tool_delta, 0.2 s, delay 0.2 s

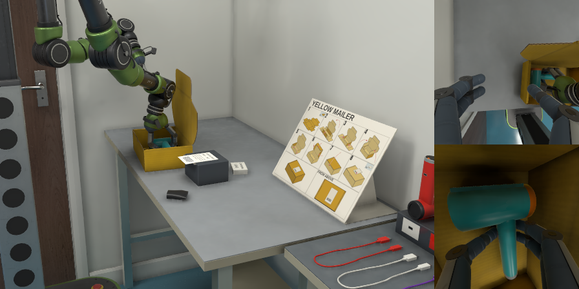R -188 603 1791, 32 94 11, 89 -34 30, 23, tips 0 -22 145, 12 18 146, -12 18 146. L -273 394 1972, 35 94 5, 30 -6 -95, 70, tips 0 44 144, 12 -43 145, -12 -43 145. Base. Camera 1429, 0 31 95, 100 0 0

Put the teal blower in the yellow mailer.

R500500500500500500524t500485500i500516500m500515500 L500500500500500500499t500500500i500500500m500500500 B500500500
